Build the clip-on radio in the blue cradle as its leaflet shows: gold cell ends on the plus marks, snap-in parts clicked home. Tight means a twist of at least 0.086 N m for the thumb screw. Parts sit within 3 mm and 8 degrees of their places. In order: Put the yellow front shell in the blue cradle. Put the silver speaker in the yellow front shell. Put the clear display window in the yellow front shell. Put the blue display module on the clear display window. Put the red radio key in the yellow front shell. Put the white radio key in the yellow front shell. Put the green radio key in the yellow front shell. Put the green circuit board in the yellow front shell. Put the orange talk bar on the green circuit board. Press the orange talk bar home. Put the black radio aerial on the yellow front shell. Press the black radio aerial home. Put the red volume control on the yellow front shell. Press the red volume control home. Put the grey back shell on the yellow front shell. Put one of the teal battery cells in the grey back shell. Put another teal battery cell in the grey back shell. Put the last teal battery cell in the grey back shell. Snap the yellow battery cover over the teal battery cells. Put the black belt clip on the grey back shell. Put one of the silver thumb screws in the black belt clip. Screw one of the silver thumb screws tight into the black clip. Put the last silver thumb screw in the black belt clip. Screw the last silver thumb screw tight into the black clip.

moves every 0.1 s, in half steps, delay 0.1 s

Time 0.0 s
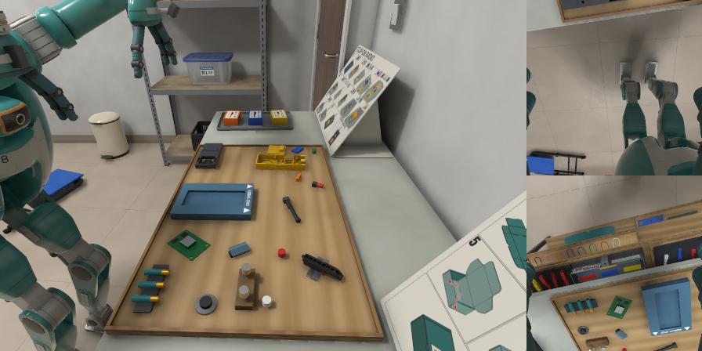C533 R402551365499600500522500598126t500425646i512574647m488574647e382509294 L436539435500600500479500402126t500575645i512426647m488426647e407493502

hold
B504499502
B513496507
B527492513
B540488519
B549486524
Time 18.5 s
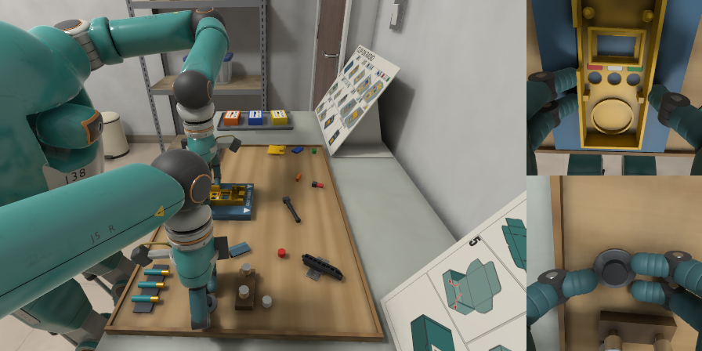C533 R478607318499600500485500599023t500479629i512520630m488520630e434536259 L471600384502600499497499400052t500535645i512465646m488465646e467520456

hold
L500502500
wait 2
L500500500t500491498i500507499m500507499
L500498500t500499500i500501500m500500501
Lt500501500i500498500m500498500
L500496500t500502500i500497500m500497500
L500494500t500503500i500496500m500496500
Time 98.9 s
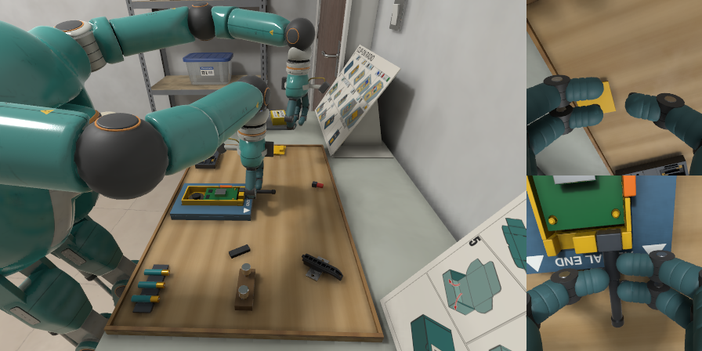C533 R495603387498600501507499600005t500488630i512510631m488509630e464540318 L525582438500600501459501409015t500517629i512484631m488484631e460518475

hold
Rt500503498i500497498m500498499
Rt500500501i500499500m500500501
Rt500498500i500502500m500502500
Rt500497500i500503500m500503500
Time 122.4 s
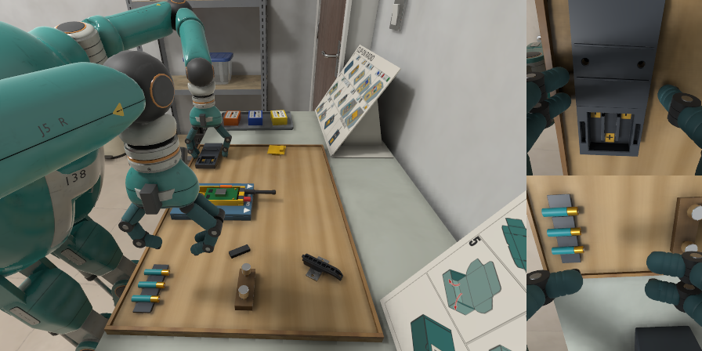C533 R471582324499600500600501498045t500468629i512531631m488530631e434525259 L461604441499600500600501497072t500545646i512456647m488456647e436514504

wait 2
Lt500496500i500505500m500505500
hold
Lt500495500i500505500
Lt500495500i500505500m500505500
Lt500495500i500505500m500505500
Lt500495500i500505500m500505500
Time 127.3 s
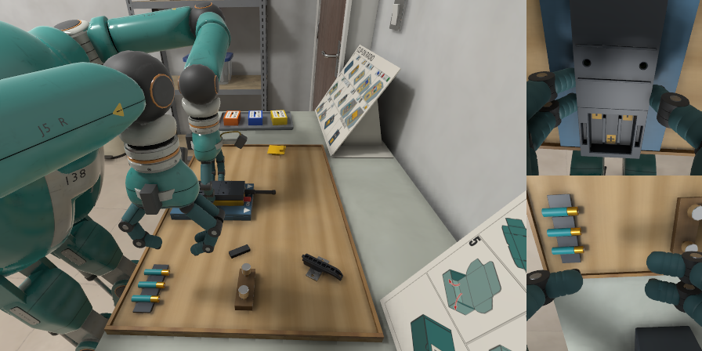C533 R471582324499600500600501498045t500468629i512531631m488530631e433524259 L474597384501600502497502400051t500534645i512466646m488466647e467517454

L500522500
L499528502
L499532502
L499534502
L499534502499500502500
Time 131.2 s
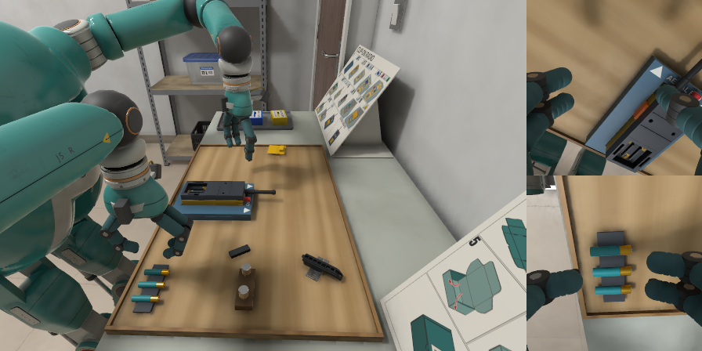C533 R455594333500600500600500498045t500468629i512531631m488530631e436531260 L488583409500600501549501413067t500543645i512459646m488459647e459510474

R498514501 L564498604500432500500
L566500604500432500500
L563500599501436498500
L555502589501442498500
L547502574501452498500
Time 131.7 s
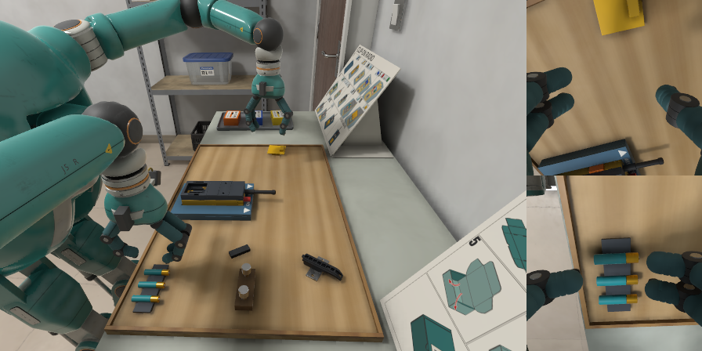C533 R454598334499600500600501498045t500468629i512531631m488530631e436533261 L507582439500600501593501464067t500543645i512459646m488459647e452511486

L532502549500468500500
L516500525500484500500
L504500507502494499500
hold
L501500498500500500500
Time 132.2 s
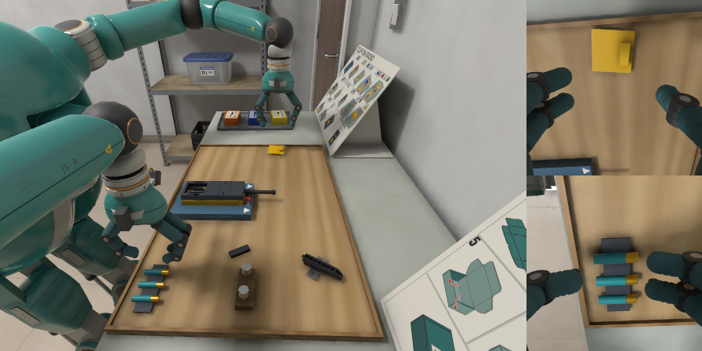C533 R454598334499600500600501498045t500468629i512531631m488530631e436533261 L512582449500600501599500485067t500543645i512459646m488459647e451512488

hold
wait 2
Lt500505501i500495501m500495501
Lt500515503i500485503m500485502
Lt500523502i500479502m500475501
Lt500526499i500473499m500473499
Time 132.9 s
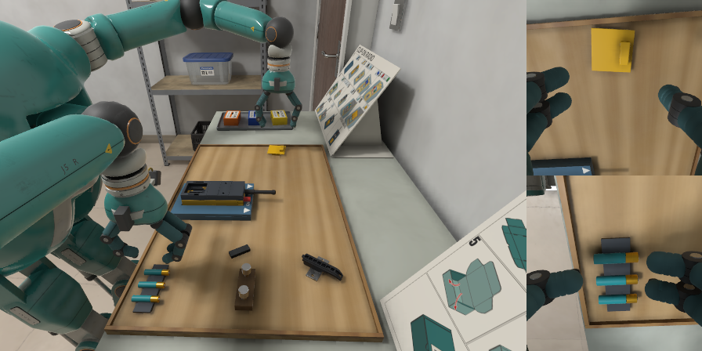C533 R454598334499600500600501498045t500468629i512531631m488530631e436533261 L512582449500600501599500485078t500548647i512453648m488454648e451512488

Lm500481498
Lt500510498i500488498
hold
hold
R499510502 L509504505t500496500i500504500m500504500
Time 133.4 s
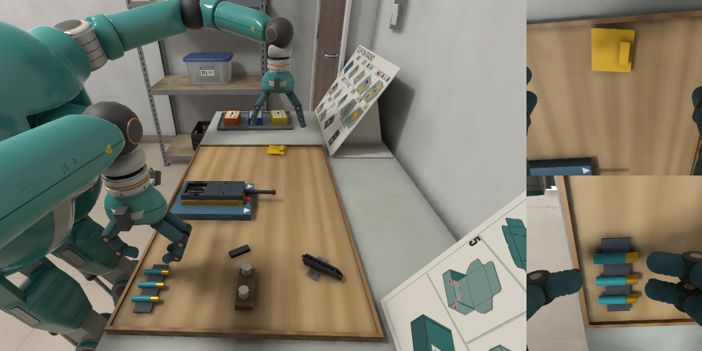C533 R454598334499600500600501498045t500468629i512531631m488530631e436533261 L512582449500600501599500485126t500574646i512426647m488427647e451512488

R499520502 L516508509t500488500i500512500m500511500
R500526500 L516522509m500511500
R500524500 L513534506t500490499i500510499m500510499
R500524500 L505548504t500493499i500510499m500510499e508514494
R500522500 L501552502t500494500i500511500m500511500
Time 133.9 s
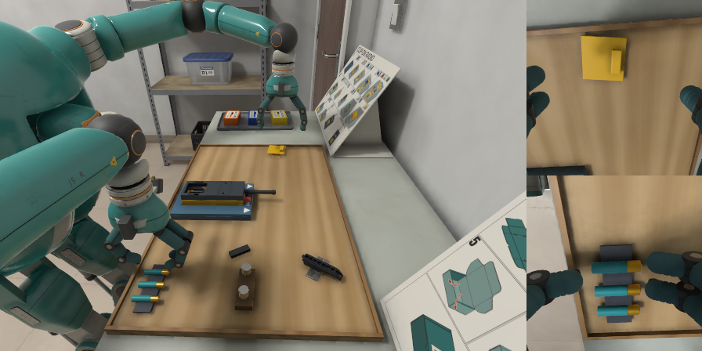C533 R454603334499600500600501498045t500468629i512531631m488530631e436536261 L516587450500600501599500485107t500563646i512438647m488439647e453515487

R500516500 L500548500t500495500i500512500m500512500
R500510500 L500542500t500494500i500513498m500512498
L500528500t500493500i500512495m500512495
L500514500t500492500i500513489m500512489
Lt500491500i500513486m500513486
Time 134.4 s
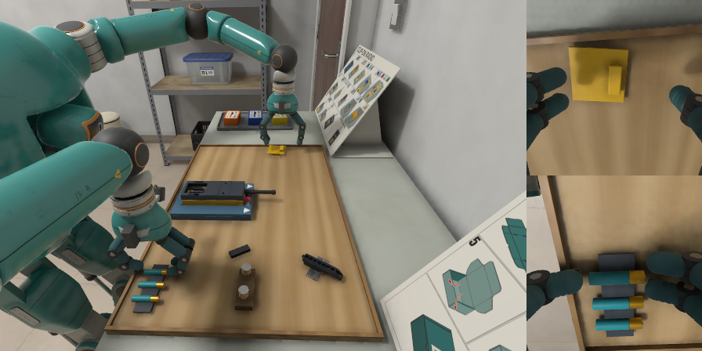C533 R454607334499600500600501498045t500468629i512531631m488530631e436539261 L516598451500600501599500484080t500553646i512457645m488457645e454519486

Lt500491496i500511489m500511489
Lt500491492i500510494m500510494
Lt500491489i500509498m500509498
Rt500506500i500495499m500496500 Lt500488487i500512499m500512499
Rm500495500 Lt500489491i500505500m500505500
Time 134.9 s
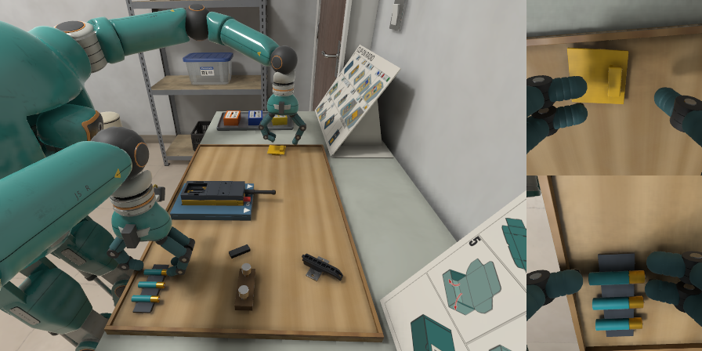C533 R454607334499600500600501498045t500468629i512531631m488530631e436539261 L516599451500600501599500485048t500539639i512474631m488474631e454519486

Ri500495500m500495500 Lt500491495i500505500m500505500
Rt500501500i500499500m500499500 Lt500494498i500503500m500504500
Rt500502499i500498499m500498499 Lt500495500
Ri500499499 Lt500492500i500502500
Lm500501500
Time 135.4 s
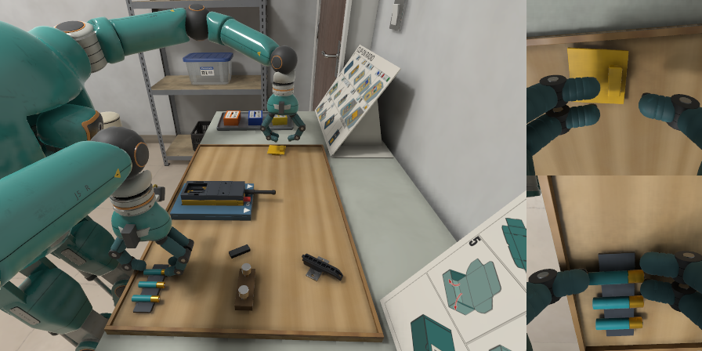C533 R454607334499600500600501498036t500473629i512526630m488527631e436539261 L516599451500600501599500485026t500526629i512482631m488483631e454519486

Lt500495500
Lt500499499i500501499m500501499
Lt500495497i500505498m500505498
Lt500499499i500502499m500501499
Lt500494498i500504499m500504499
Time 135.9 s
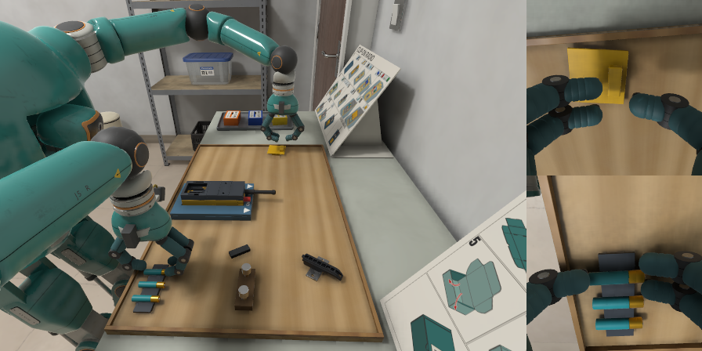C533 R454607334499600500600501498036t500474629i512525630m488527631e436539261 L516599451500600501599500485017t500519629i512484630m488485630e454519486

Lt500500501i500498501m500497501
R500498500
R500496500
R501494502 Lt500501501i500498501
R500486506
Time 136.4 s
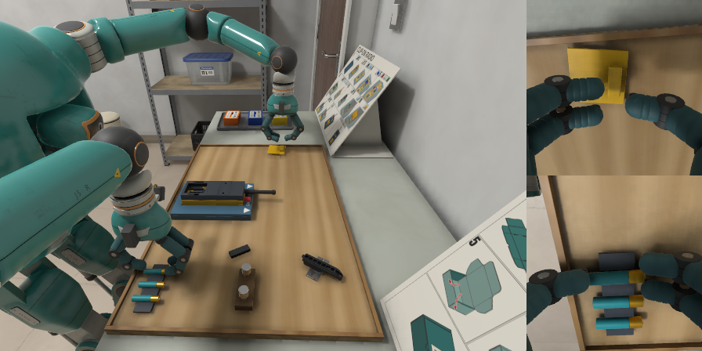C533 R454606334499600500600501498036t500474629i512525630m488527631e436538261 L516599451500600501599500485015t500517629i512485630m488484630e454519486

R502474513e512484508
R505464535e530484525
R509458561500502500500
R514460587
R516466604
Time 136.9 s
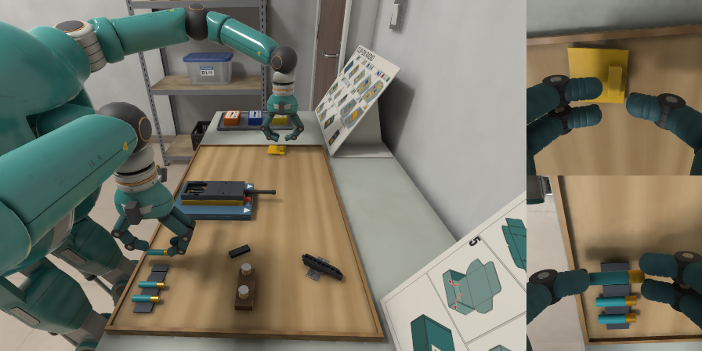C533 R455599341500600500600500497036t500474629i512525630m488527631e443536267 L516599450500600501599500484017t500517629i512484631m488483630e454519486

R517476613
R517486613
R518494611
R516498609e537498609
R515500598
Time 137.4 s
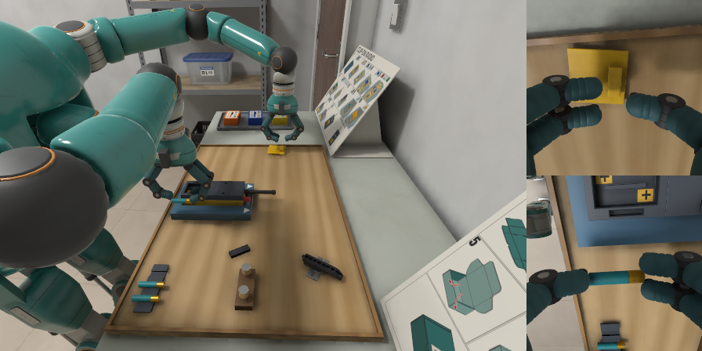C533 R459593371499600499600501497036t500474629i512525630m488527631e460538296 L516599451500600501599500485017t500517629i512484631m488483630e454519486

R512500581
R508500552
R503498526t500501500
R502500509
hold
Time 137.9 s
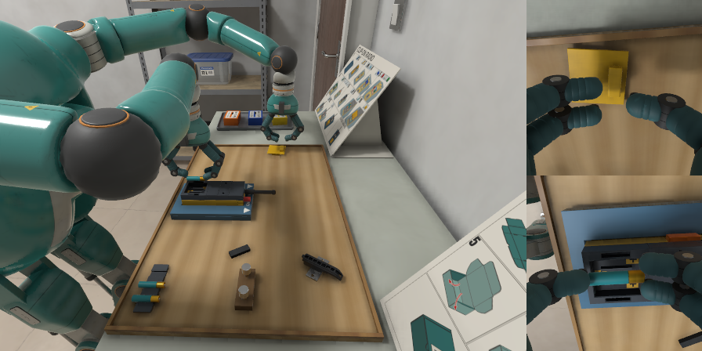C533 R462593389499600499600501497036t500474629i512525630m488527631e464538314 L516599451500600501599500484017t500517629i512484631m488483630e454519486

Rm500497499
hold
hold
R498504499
R498510499
R500514500
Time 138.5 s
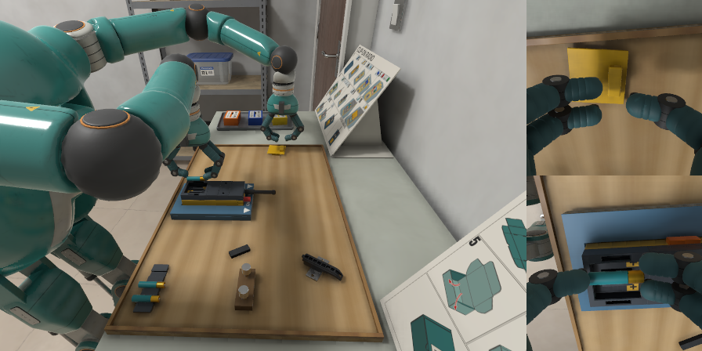C533 R462593389500600500600500497036t500473630i512525630m488527631e464538314 L516599451500600501599500485017t500517629i512484631m488483630e454519486

R500512500
R500510500
R500508500
hold
hold
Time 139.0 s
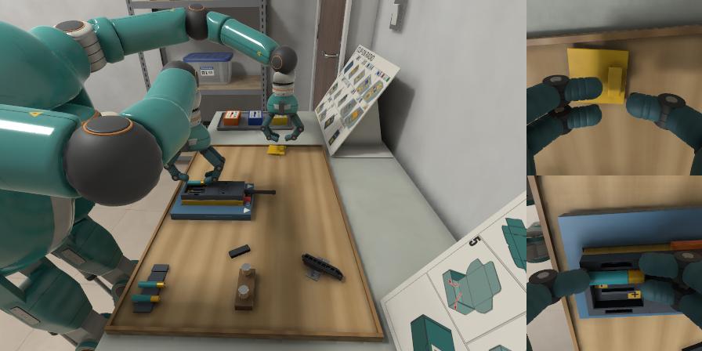C533 R462596390500600500600500497036t500473630i512525630m488527631e464540314 L516599451500600501599500485017t500517629i512484631m488483630e454519486

hold
R500498500m500499500
R500496500t500499500m500499500
R500494500t500498500i500502500m500502500
R500492500t500497500i500503500m500503500
R500486500t500495500i500505500m500505500
R501482498t500492505i500512511m500512511
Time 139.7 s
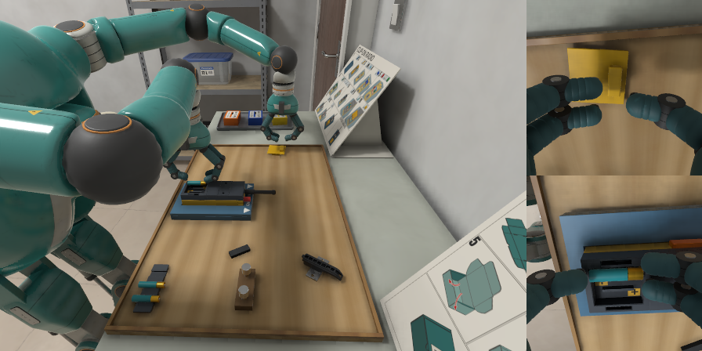C533 R462595390500600500600500497040t500471630i512527630m488529631e464539314 L516599451500600501599500485017t500517629i512484631m488483630e454519486

R500490500t500486514i500520517m500515515
R500500500t500478515i500525515m500520513
R500498500t500477510i500517506m500520506
R501488498500496500500i500512501m500514502
R500478494500480500500
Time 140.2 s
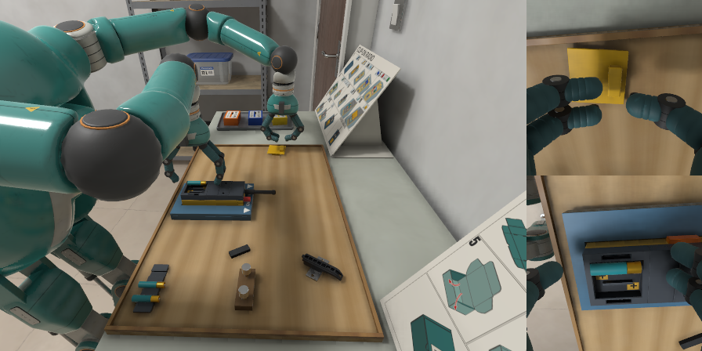C533 R462593389500600500600500497091t500446645i512554646m488554646e464538314 L516599451500600501599500485017t500517629i512484631m488483630e454519486

R499476487500462500500t500496499
R500484477500438500500
R499496468500418500500t500499500
R498500464500408500500
R500500465500404500500e494490465
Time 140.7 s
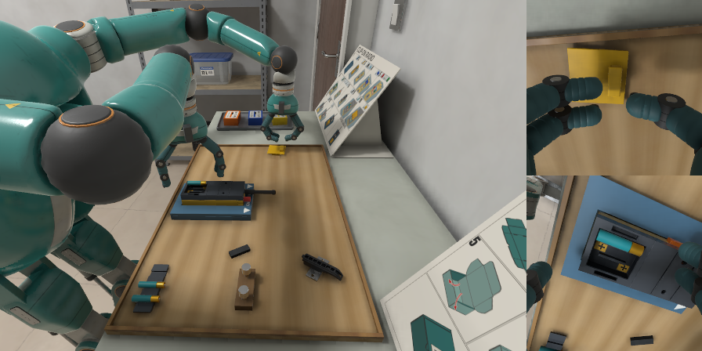C533 R462589384500600500588500548102t500440645i512559646m488559646e464535309 L516599451500600501599500485017t500517629i512484631m488483630e454519486

R500500465498402499500e494488465
R500500465498402499500e493492467
R501502469499412502500e492496469
R501500473499424502500
R499500481500448500500
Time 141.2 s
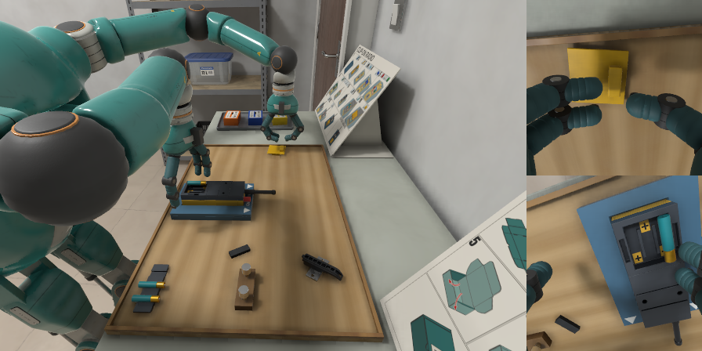C533 R462589375499600500521500598102t500440645i512559646m488559646e462533300 L516599451500600501599500485017t500517629i512484631m488483630e454519486

R498500491500472500500
hold
hold
hold
R501506498
R501512498
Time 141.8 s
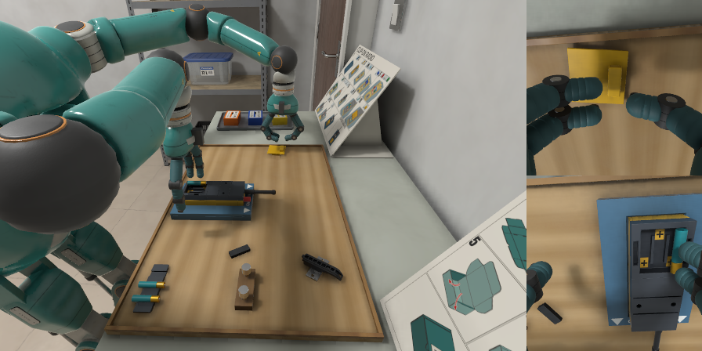C533 R462589373499600500503500600102t500440645i512559646m488559646e461533297 L516599451500600501599500485017t500517629i512484631m488483630e454519486

R500514500
R502510501
R502510501
R500512500
R498518499
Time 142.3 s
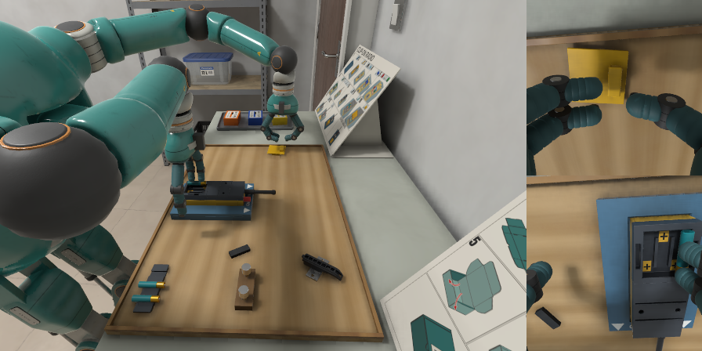C533 R462592373499600500503500600102t500440645i512559646m488559646e461535297 L516599451500600501599500485017t500517629i512484631m488483630e454519486

R498526499
R499530498i500499501
R501532498m500498501
R499530496i500498502
R499528498i500498502
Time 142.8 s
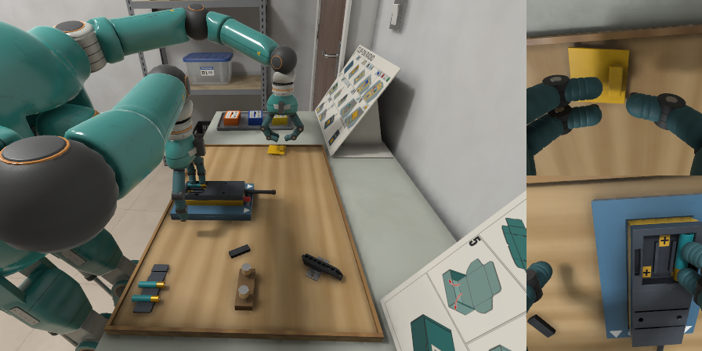C533 R462595373500600503503497600103t500440645i512560645m488560646e460537296 L515599450500600501599500485017t500517629i512484631m488483630e454519486

Rm500498502
Ri500498502
hold
R499522498
R499512498i500497502
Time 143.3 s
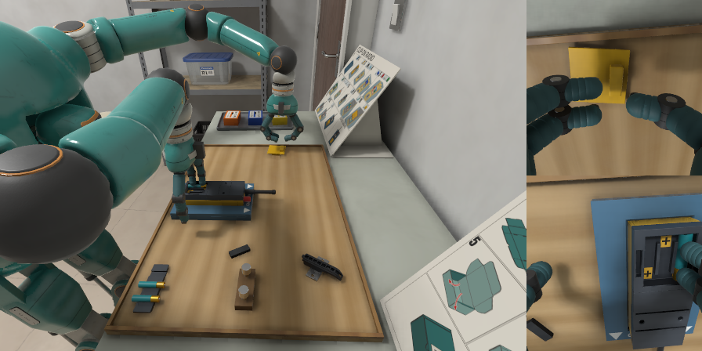C533 R462596373500600506503494600103t500440645i512560646m488560646e460538294 L515599450500600501599500485017t500517629i512484631m488483630e454519486

R498500499m500497502
R500486500
R500472500
R498462499
R498460499i500501499m500501499
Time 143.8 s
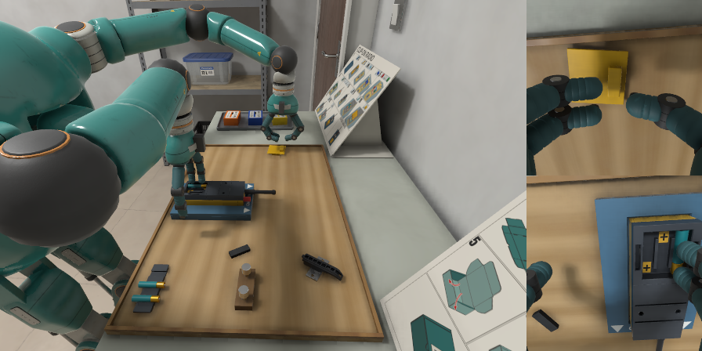C533 R462591373499600501503499600101t500440645i512557648m488557648e461536296 L516599451500600501599500485017t500517629i512484631m488483630e454519486

R500470500
R502480501
R500492500
hold
hold
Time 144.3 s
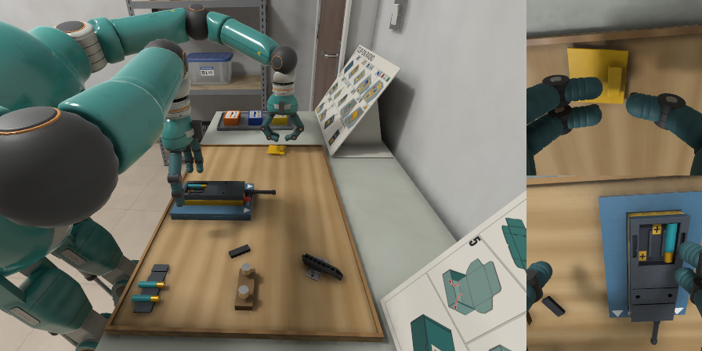C533 R462585373499600500503500600102t500440645i512558647m488559647e461531297 L516599451500600501599500485017t500517629i512484631m488483630e454519486

R500500500
Rt500505500i500497500m500497500
R499500496500504500500t500513500i500489500m500489500
R498502487500512500500i500489500m500489500
R493502467500532500500i500489500m500489500
R491500445500554500500t500504500i500489493m500489493
R488500426500572500500t500503500i500488490m500489490
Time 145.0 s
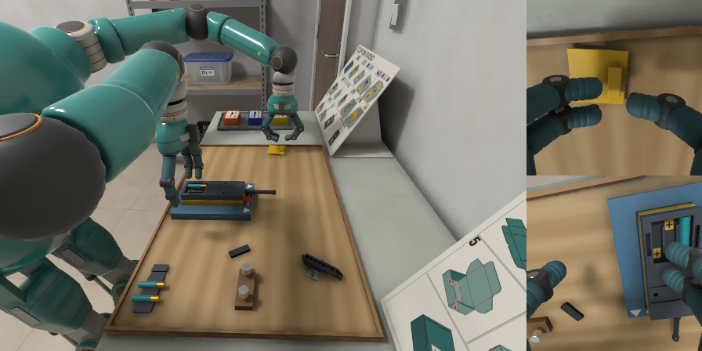C533 R461585368499600500520500598077t500452645i512547647m488547647e460531294 L516599451500600501599500485017t500517629i512484631m488483630e454519486

R483502414500584500500t500505497i500487485m500487485
R482508410500590500500t500507493i500493491m500493491e446488414
R484516412499590502500t500509489i500497493m500496493
R484532410499590502500t500511486i500498497m500498497
R484544412500588500500t500508496i500499499m500499499
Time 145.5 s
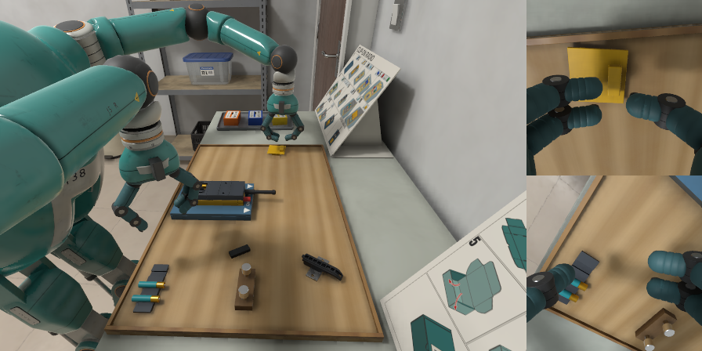C533 R457588345499600500584500554053t500462637i512532632m488532632e447530272 L516599451500600501599500484017t500517629i512484631m488483630e454519486

R485546421500578500500t500498502i500499500m500499500
R487542436500564500500t500499500
R491528460500542500500t500501496
R496516478498522501500t500503497i500499500m500499500
R500506494498508499500i500497499m500497499
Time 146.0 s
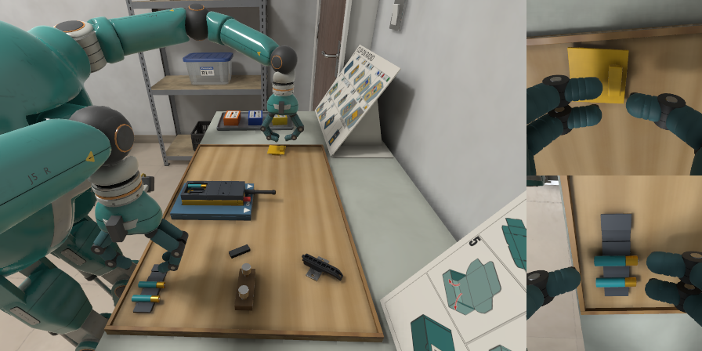C533 R454597328499600501600501501048t500466633i512531631m488531631e431531257 L516599450500600501599500485017t500517629i512484631m488483630e454519486

R500502500500502500500t500499500i500499500m500500499
Rt500501498i500498499m500498499
Ri500501500m500501500
R500502500
R500510500
R500518500
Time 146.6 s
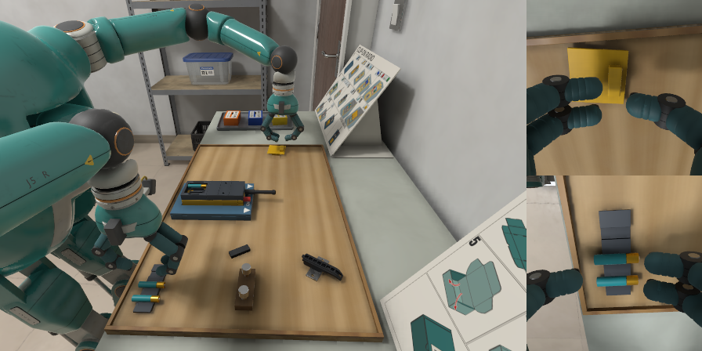C533 R454598327499600500600501497044t500468630i512529630m488529630e430531256 L516599451500600501599500485017t500517629i512484631m488483630e454519486

R500524500
R500526500
R500524500
R502520501
R500516500
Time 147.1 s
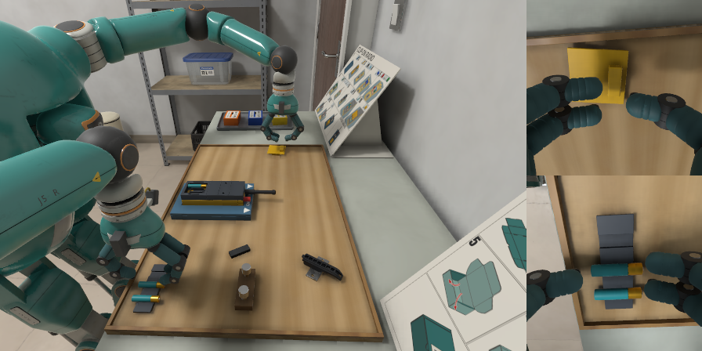C533 R454604327499600500600501497044t500468630i512530630m488530630e431534256 L516599451500600501599500485017t500517629i512484631m488483630e454519486

R500512500
hold
hold
hold
Rt500506500i500495500m500495500
hold
